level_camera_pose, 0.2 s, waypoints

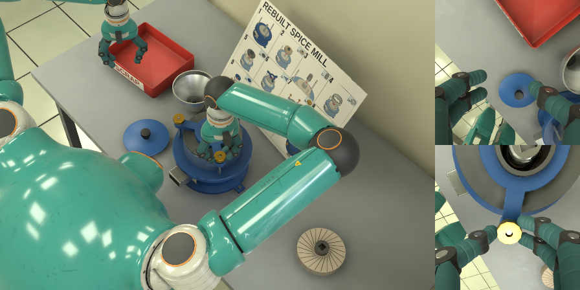R 16 1210 811, 0 100 -1, 92 1 40, 22, tips 0 -19 145, 12 19 146, -12 19 147. L -235 1179 1095, -1 100 1, 100 1 7, 48, tips 0 33 146, 12 -32 146, -12 -32 146. Base. Camera 1382, 1 82 57, 100 -1 0
R504802453500600499592501540022t500500500i500500500m500500500 L441795524499600501600501507048t500500500i500500500m500500500 B500500500

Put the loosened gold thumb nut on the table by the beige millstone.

R504802453500600500561500579007t500509497i500493498m500492498 L441795524499600501600501507049
